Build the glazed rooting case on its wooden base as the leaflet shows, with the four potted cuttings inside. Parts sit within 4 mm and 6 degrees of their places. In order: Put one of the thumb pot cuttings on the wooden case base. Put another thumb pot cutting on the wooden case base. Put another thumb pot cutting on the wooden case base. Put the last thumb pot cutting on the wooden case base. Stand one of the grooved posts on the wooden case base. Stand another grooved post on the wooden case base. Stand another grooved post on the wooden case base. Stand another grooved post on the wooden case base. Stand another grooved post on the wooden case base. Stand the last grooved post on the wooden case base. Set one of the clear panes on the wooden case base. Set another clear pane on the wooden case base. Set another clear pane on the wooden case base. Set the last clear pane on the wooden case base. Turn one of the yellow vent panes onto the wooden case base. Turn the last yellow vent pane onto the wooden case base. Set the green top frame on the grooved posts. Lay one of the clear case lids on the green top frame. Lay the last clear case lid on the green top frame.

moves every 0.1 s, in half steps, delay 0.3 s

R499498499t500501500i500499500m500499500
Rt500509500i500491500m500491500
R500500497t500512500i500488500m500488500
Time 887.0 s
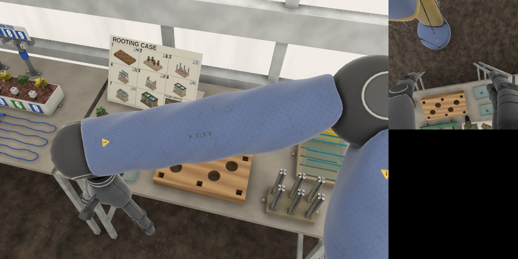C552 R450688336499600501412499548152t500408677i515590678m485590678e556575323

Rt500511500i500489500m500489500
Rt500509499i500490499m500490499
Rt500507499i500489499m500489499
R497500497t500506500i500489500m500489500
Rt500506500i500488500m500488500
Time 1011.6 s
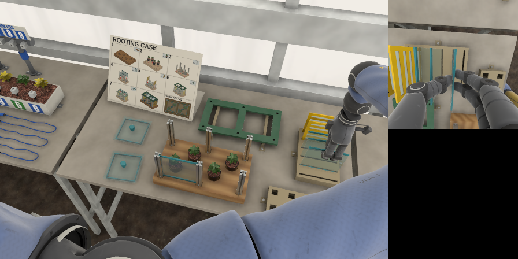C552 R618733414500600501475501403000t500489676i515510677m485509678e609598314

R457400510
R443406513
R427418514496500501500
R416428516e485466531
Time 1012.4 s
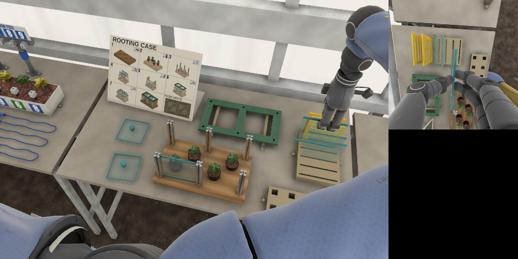C552 R598695418500600500475501403000t500489676i515510677m485509678e607581314

R393474521e476482550
R393480521e476488550
R395484520499500501500e476492550
R392488520e467476556
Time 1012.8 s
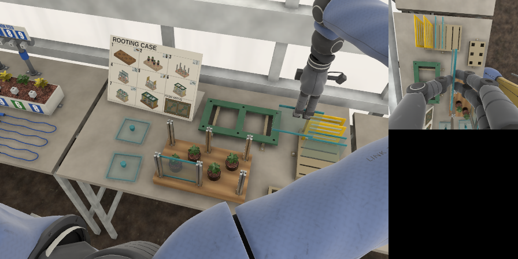C552 R577687423500600499475499403000t500489676i515510677m485509678e602573324

R392490520497498503500e457464563
R392490523e457474563
R393492521499500501500e462490561
R393494521499500501500e462496561
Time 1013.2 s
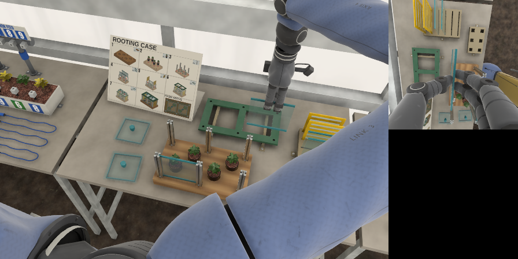C552 R554685427500600498475498403000t500489676i515510677m485509678e594567336

R393492521e459498561
R392492520499500501500e456500561
R392492520e452500562
R392494520499500501500e450504564
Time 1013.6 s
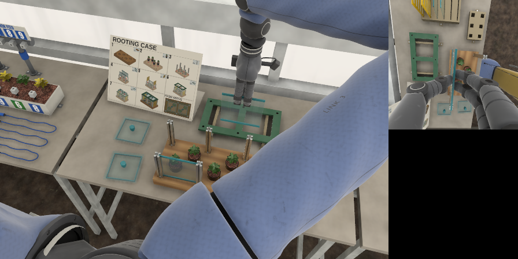C552 R531684432500600496475496403000t500489676i515510677m485509678e584564349

R396500521e450506561
R403506520499500501500e450508558
R420516515e461518548
R440524510e474524536
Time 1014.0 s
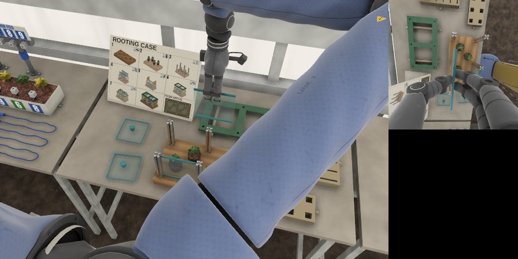C552 R509683436499600495475495403000t500489676i515510677m485509678e573563363

R467526503e485522522
R489520500e494516511
R497510497
hold
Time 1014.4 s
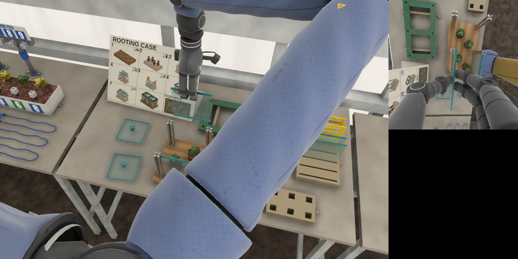C552 R493688440499600494475494403000t500489676i515510677m485509678e565566371

hold
hold
R497508497500498500500
R496520496501498501500
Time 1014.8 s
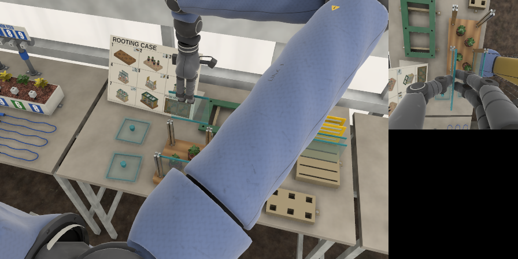C552 R493690440499600495475494403000t500489676i515510677m485509678e565567372

R496526496
R497524497
R497520497
R496514498
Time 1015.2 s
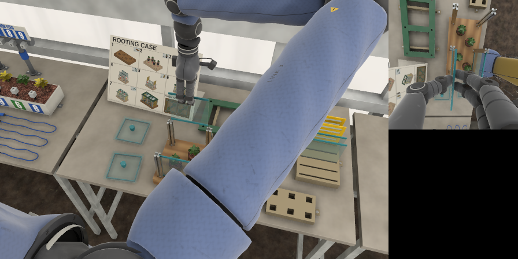C552 R493693439498600495476495403000t500489676i515510677m485509678e566570372

R496506498
hold
R497496497
hold
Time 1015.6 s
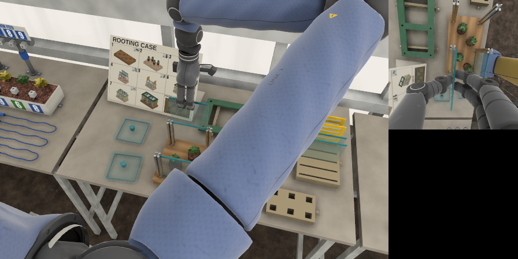C552 R493698439498600495476495403000t500489676i515510677m485509678e566572373

R497500497
R496516498
R497536500
R497562500e495540515
R497582497e495552518
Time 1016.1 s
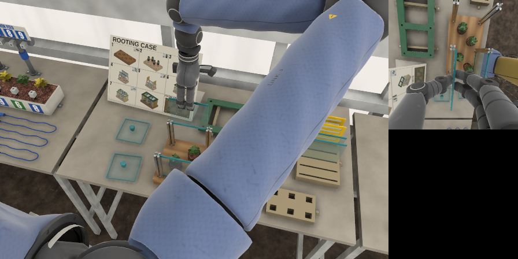C552 R493699439498600495476495403000t500489676i515510677m485509678e566574373

R497588497e495558518
R497584497e494556517
R497572497
R496556498
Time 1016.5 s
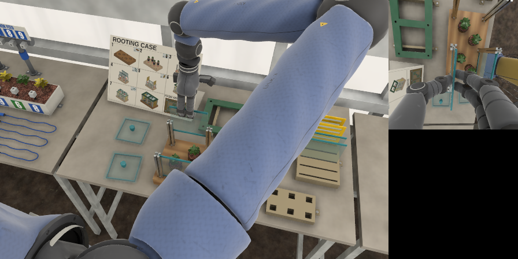C552 R493714439498600494476494403000t500489676i515510677m485509678e565583377

R496536498
R497522497t500516492i500487494m500486494
R499510499t500506497i500496498m500495498
Rt500499500i500501500m500501500
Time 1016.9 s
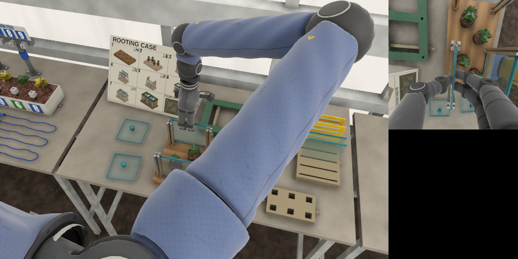C552 R493729439498600495476494403000t500489676i515510677m485509678e564592379

R497498500t500498500i500502500m500502500
Rt500497500i500503500m500503500
Rt500496500i500504500m500504500
Rt500495500i500505500m500506500
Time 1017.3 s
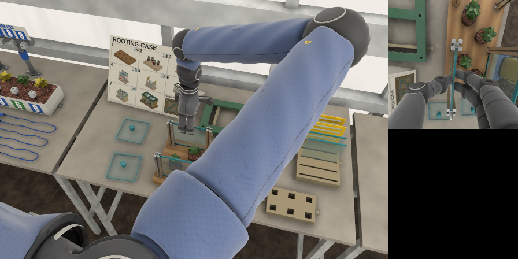C552 R493731439498600495476495403001t500487676i515511678m485511678e564593379

hold
R497494497m500503500
R499476499
R499452499
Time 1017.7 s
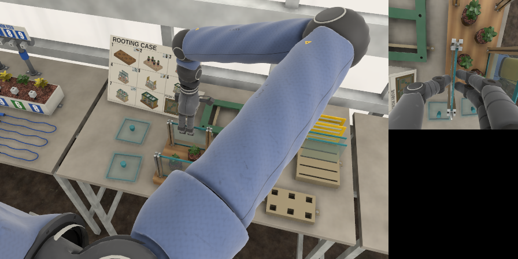C552 R493731440498600495476495403010t500483676i515516678m485515678e564593380

R503424497e509456486
R510408496e515446478
R537408495e525446465
R565424490e538456453
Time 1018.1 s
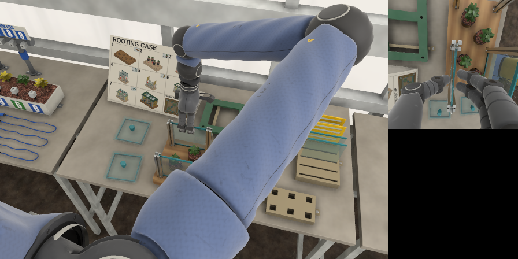C552 R493725439498600495476495403013t500481676i515517678m485517678e565587377

R587446487500500500500e545468446
R598466487
R602482486
R602490486501500499500
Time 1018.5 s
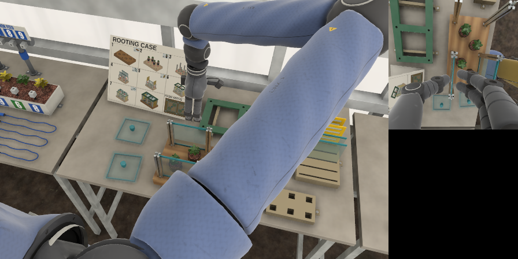C552 R503707438498600496476495403013t500481676i515517678m485517678e573576367

R602496486
R604500484e538502450
R604506484500500497500e535506453
R602508486503502497500e532512456
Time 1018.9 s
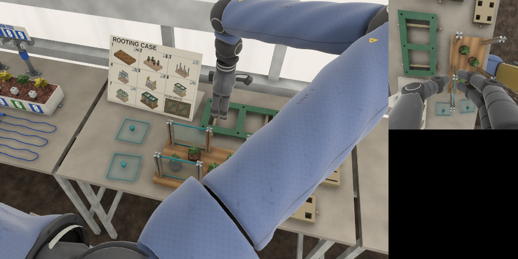C552 R526704436498600497476496403013t500481676i515517678m485517678e585576354

R601512484e531516457
R602512486e528516460
R602514486e525514462
R602514486503500497500e525520462
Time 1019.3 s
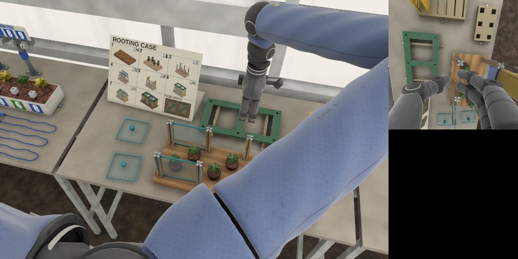C552 R549706433498600497476497403013t500481676i515517678m485517678e592577343

R602514486e531540457
R599516486e526544464
R601518484e519530471
R601516487503500497500e515520475
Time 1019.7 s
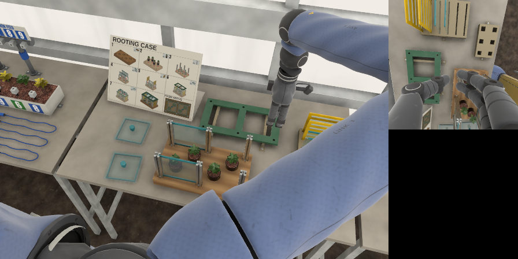C552 R572710431499600498476498403013t500481676i515517678m485517678e599581334

R599520486
R598524484e515544481
R594528485503500497500
R589534487
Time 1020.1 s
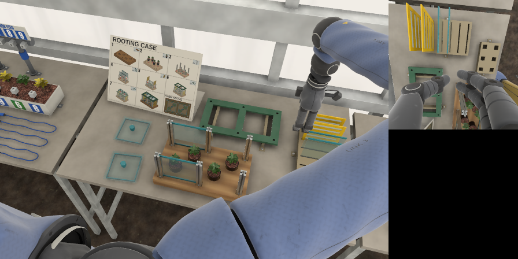C552 R595714428499600499476499403013t500481676i515517678m485517678e603586328

R568536490
R545538493
R521532496
R503522497
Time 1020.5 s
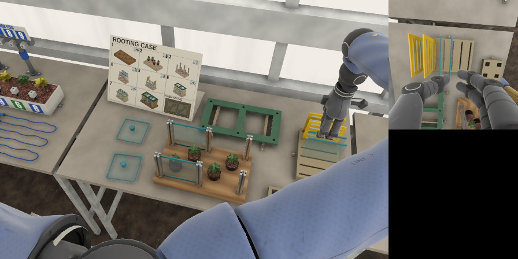C552 R616722426499600500475500403013t500481676i515517678m485517678e605594325

R497508497
hold
hold
hold
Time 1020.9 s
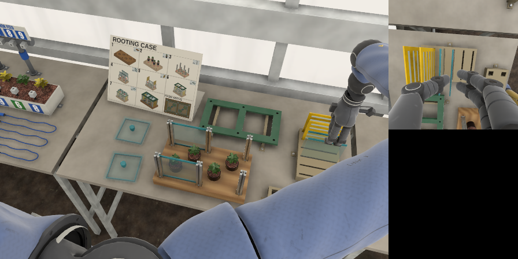C552 R620728425500600500476500403013t500481676i515517678m485517678e605597326

hold
hold
R496496501
hold
hold
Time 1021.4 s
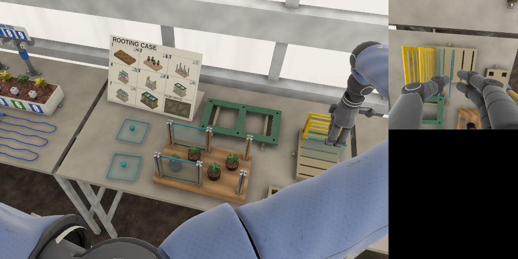C552 R620729425500600501475501403013t500481676i515517678m485517678e605597326

hold
R497512503500502500500
R498528507
R498538507
R497538503t500503500i500497500m500496500
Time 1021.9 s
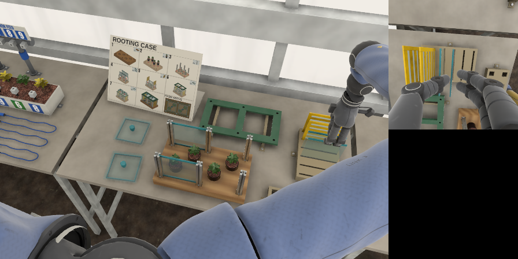C552 R620729426500600501475501403013t500481676i515517678m485517678e604598327

R497530497t500504500i500496500m500495500
R497516497m500495500
R497506497t500504500i500496500m500495500
Rt500504500i500496500m500495500
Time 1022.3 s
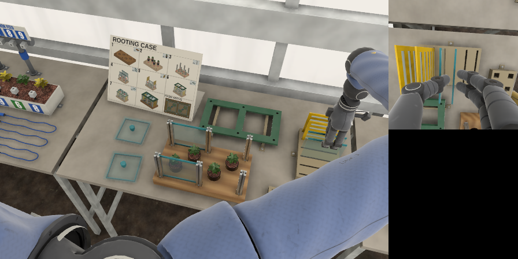C552 R620738427500600500475500403011t500483676i515516678m485516678e603602330

Rt500504500i500496500m500495500
Rt500499500i500496500m500500499
R497492500t500501500i500499500m500498499
R496474498t500510496i500494497m500492496
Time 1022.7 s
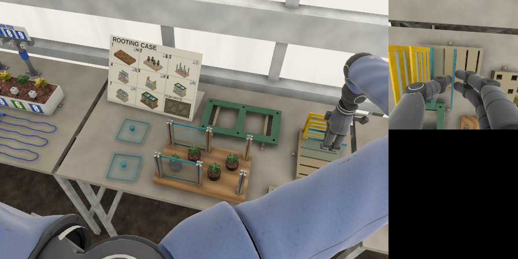C552 R621740427500600500475500403002t500487676i515512678m485511679e603603330

R496448498t500519491i500488494m500485494e502474496
R494416497t500524487i500483491m500481491
R490394496i500484492
R469392491t500522489m500482492
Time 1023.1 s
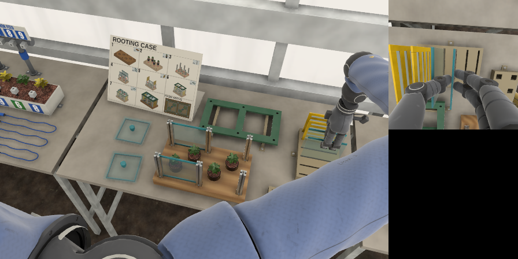C552 R620736427500600501475501403000t500488677i515510678m485510678e604600329

R447402484i500483492
R428416477
R413428472496500501500e503468480
R403442471e500470489
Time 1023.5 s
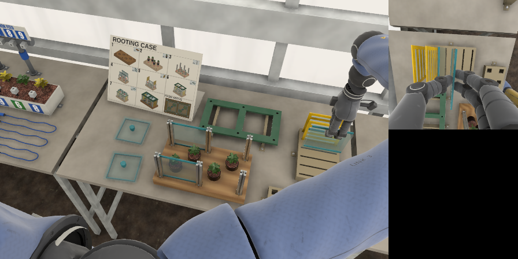C552 R616716426500600501475501403000t500489676i515510677m485509678e606590322

R399452469
R395462465496500501500
R393464466
R392468467497500503500
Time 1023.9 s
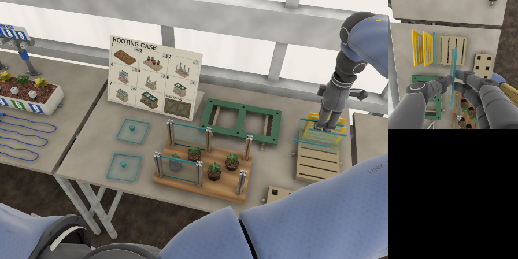C552 R598702420500600500475500403000t500489676i515510677m485509678e607583316

R392470467496500504500e494484508
R391470466e487460515
R391468466e484458518
R391470466496498501500e490472515
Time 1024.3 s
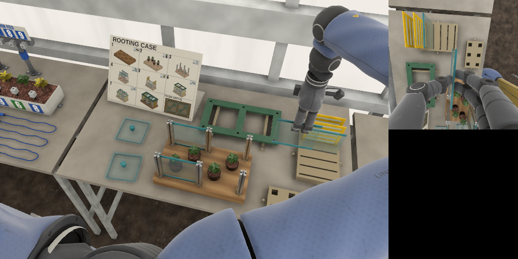C552 R576695412500600499475499403000t500489676i515510677m485509678e607580314

R391472463e490486521
R391476466497500503500e488488525
R391478466497500503500e485482528
R391484466496500504500e472464540
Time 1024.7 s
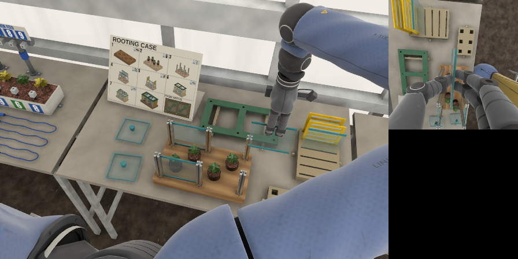C552 R554689405500600498476498403000t500489676i515510677m485509678e604573318

R395488468e469464543
R410502472497500503500e476482539
R430516478
R461522488
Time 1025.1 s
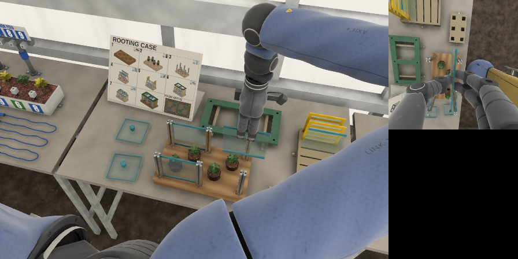C552 R531686398499600496476496403000t500489676i515510677m485509678e598565326

R486522494499500501500
R497514497
R496502498
hold
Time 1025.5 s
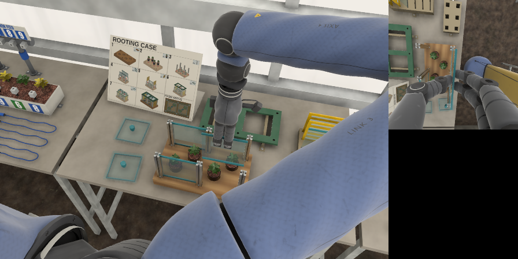C552 R520689394499600495476495403000t500489676i515510677m485509678e596566332

hold
R496506498500500503500
R499518499
R501524499501498501500
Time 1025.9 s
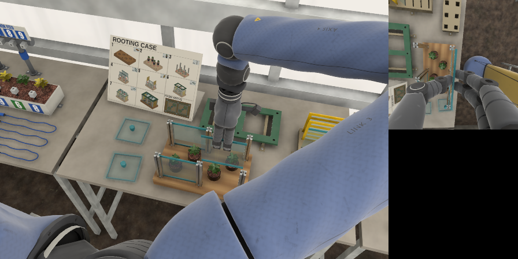C552 R520691394498600495476494403000t500489676i515510677m485509678e596567332

R499524499501498501500
R496518498
R496512498
hold
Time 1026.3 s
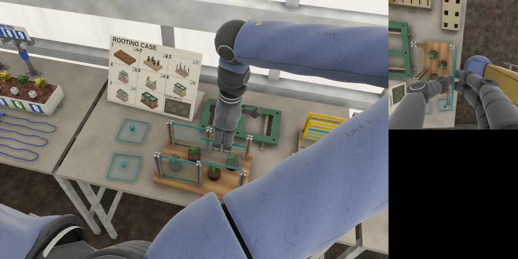C552 R520695394497600495477494403000t500489676i515510677m485509678e597570332

hold
hold
hold
hold
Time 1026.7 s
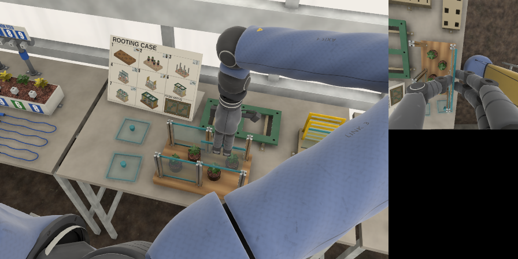C552 R520698394496600495477494403000t500489676i515510677m485509678e597572332

R497498497
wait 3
R497516497
R497538497e498518510
R497564500
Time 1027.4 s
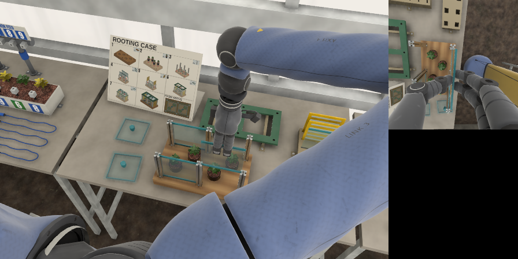C552 R520698394496600495477494403000t500489676i515510677m485509678e597572332

R496578501
R499588499
R497584497
R497572497e504560510
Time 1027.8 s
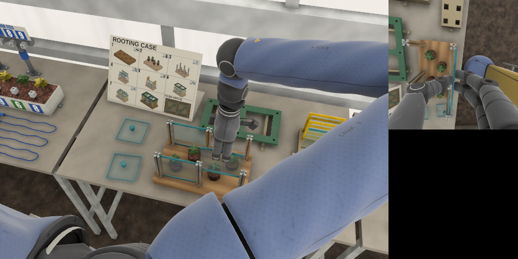C552 R520711394496600494477494403000t500489676i515510677m485509678e597578337

R496556498e507566502
R496538498
R497522497t500516492i500487494m500486494
R497510500t500506497i500495498m500495498
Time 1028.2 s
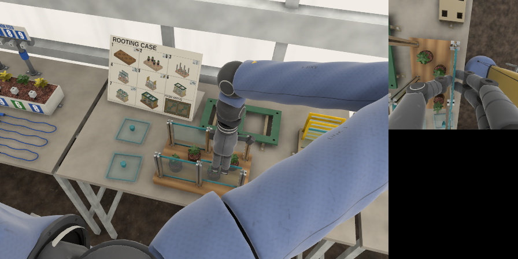C552 R520727394496600494477494403000t500489676i515510677m485509678e597591340

Rt500499500i500501500m500501500
Rt500498500i500502500m500502500
Rt500497500i500503500m500503500
Rt500496500i500504500m500504500
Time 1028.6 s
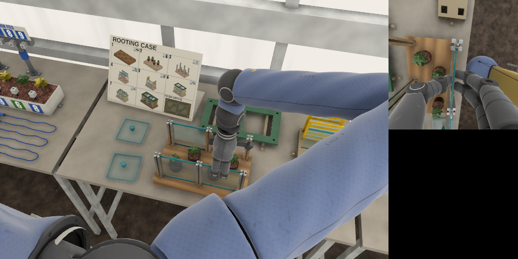C552 R520731394496600495477494403000t500488676i515510678m485510678e597594340

Rt500495500i500505500m500506500
R497498497
R497492497
R497472497
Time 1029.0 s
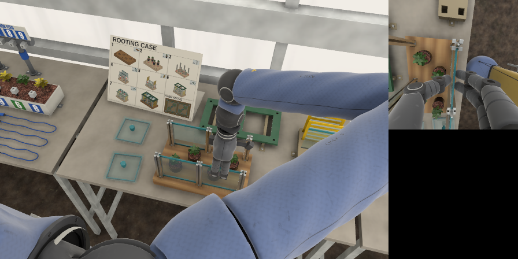C552 R520731394496600495477494403009t500483676i515515678m485514678e597594340

R500448500
R507424504
R521412508e509452469
R548420518
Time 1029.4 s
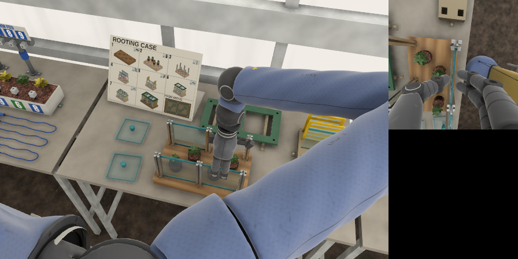C552 R520726394496600495477495403014t500481676i515517678m485518678e598591338

R574440529501500499500
R592466536
R598480539
R599492541500500497500e511494473
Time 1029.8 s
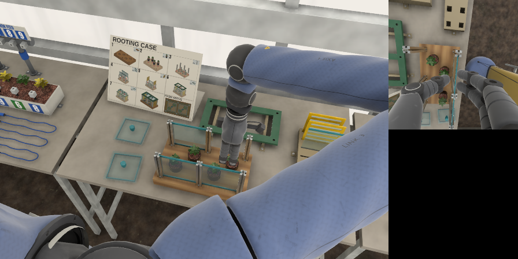C552 R530710398496600496477495403014t500481676i515517678m485518678e601583330

R598498539502502496500
R598502539
R598506537503500497500
R599510538504500496500e506512492
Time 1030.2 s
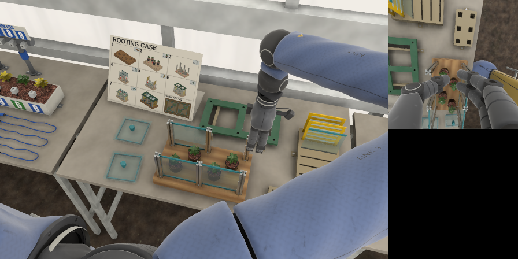C552 R552708407497600496476495403014t500481676i515517678m485518678e604582323

R599512538e501508501
R599514538503500497500e497508511
R597516538503500497500
R597514538
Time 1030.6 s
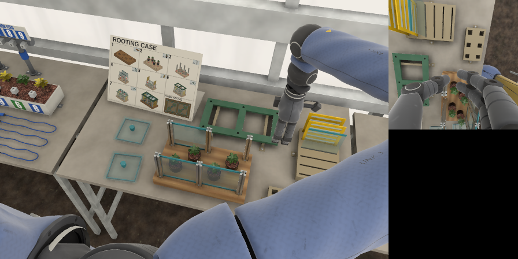C552 R574710416498600497476497403014t500481676i515517678m485518678e605584322

R598514539504500496500
R598516539
R595522536e491538534
R592528536503502497500e489546538
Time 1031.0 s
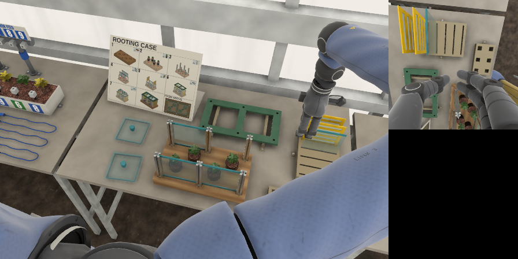C552 R596714425498600499476498403014t500481676i515517678m485518678e604586325

R584534533
R563538526503500494500
R542540515
R520534506503500497500
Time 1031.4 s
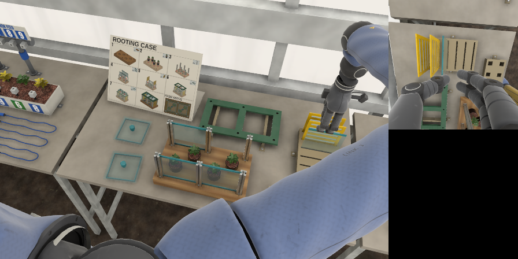C552 R617720433498600500475499403014t500481676i515517678m485518678e601593333

R503524500
R497510497
R496500498
hold
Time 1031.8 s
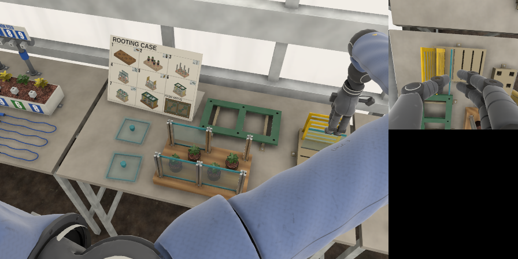C552 R623728436499600500475500403014t500481676i515517678m485518678e600598336

hold
R498512507
R500528511
R500540508
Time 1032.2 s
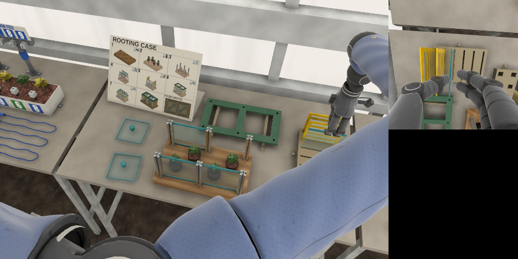C552 R623728436500600501475501403014t500481676i515517678m485518678e600598336

R497538503t500503501i500497501m500495500
R496530498t500504501i500496501
R497516497t500504500i500495500m500495500
R497506497t500506500i500494500m500494500
